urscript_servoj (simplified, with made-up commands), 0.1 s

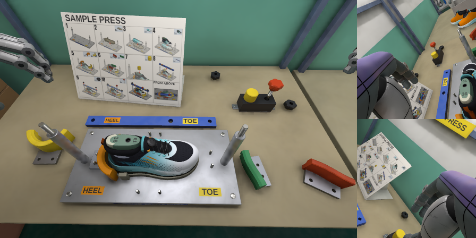R joints 127 111 -80 133 114 -51 -16, 372 -308 315, 28 20 -94, 77 54 34, 37, tips 15 21 124, 21 72 125, 4 73 125, -13 73 121. L joints 136 100 -93 124 130 -63 -41, 367 273 295, 13 -25 -96, -46 84 -28, 82, tips 15 2 124, 21 -95 126, 4 -95 125, -13 -95 121. Torso joints 423. Base. Head 0 54. Camera 162 0 494, 58 0 -81, 0 -100 0
right: servoj([2.2110, 1.9411, -1.3972, 2.3134, 1.9936, -0.8874, -0.2716])
right: rq_move(158)
right: set_thumb([0.015, 0.021, 0.124])
right: set_index([0.021, 0.072, 0.125])
right: set_middle([0.004, 0.073, 0.125])
right: set_ring([-0.013, 0.073, 0.121])
left: servoj([2.3769, 1.7474, -1.6295, 2.1566, 2.2609, -1.0922, -0.7113])
left: rq_move(38)
left: set_thumb([0.015, 0.002, 0.124])
left: set_index([0.021, -0.095, 0.126])
left: set_middle([0.004, -0.095, 0.125])
left: set_ring([-0.013, -0.095, 0.121])
set_torso([0.423])
set_base([0.000, 0.000, 0.0000])
set_head([0.0002, 0.9500])

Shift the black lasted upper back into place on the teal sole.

right: set_thumb([0.015, 0.021, 0.125])
left: servoj([2.3548, 1.6568, -1.6529, 2.1042, 2.3372, -1.1542, -0.8514])
left: rq_move(37)
left: set_middle([0.004, -0.096, 0.125])
set_base([0.000, 0.000, -0.0001])
